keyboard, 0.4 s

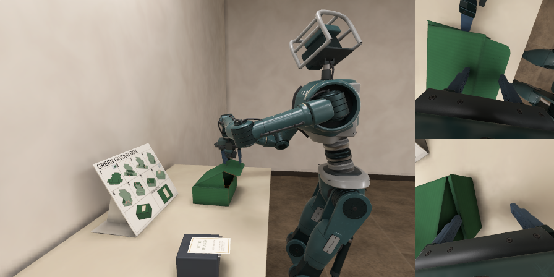R 82 409 1394, -27 92 -28, 18 33 92, 110. L 112 318 1236, 11 98 14, 97 -7 -25, 66. Base. Camera 1266, -1 16 99, 100 4 0

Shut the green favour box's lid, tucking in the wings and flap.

R> x1 L> a6 f6 w1 i2 j12 x3
